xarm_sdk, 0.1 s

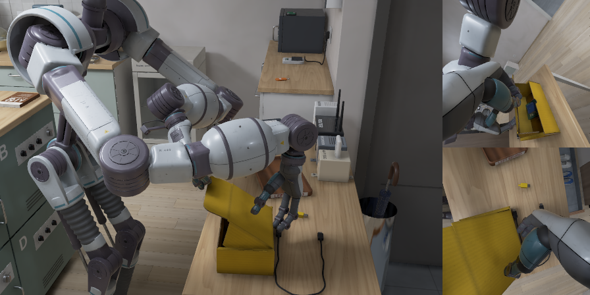R 715 -238 119, -40 -57 -72, 42 58 -70, 97, tips 21 0 153, 28 119 154, 6 115 154. L 527 -248 203, 51 12 -85, -36 93 -9, 0, tips 21 -52 152, 30 -64 155, 6 -62 153. Base. Camera 931 -1297 820, -29 86 -42, 95 31 0
right.set_servo_cartesian([715.2, -238.3, 119.1, -135.7, 0.2, 144.5])
right.set_gripper_position(690)
right.move_thumb(21.3, 0.2, 153.3)
right.move_index(28.3, 118.8, 154.3)
right.move_middle(6.1, 115.4, 154.3)
left.set_servo_cartesian([526.7, -247.7, 203.1, -173.9, 31.1, -155.4])
left.set_gripper_position(0)
left.move_thumb(21.0, -51.8, 152.2)
left.move_index(30.2, -64.1, 154.6)
left.move_middle(6.2, -62.1, 153.5)
base.move(0.0, 0.0, 0.0)

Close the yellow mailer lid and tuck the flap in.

right.set_servo_cartesian([715.1, -238.5, 117.3, -134.6, 0.1, 145.0])
right.set_gripper_position(679)
right.move_thumb(21.3, 0.0, 153.3)
right.move_index(29.9, 114.9, 154.5)
right.move_middle(6.3, 115.5, 154.3)
left.set_servo_cartesian([529.3, -247.6, 188.3, -172.3, 37.5, -154.5])
left.move_thumb(22.5, -59.3, 149.4)
left.move_index(29.8, -56.7, 152.2)
left.move_middle(6.3, -60.3, 152.6)
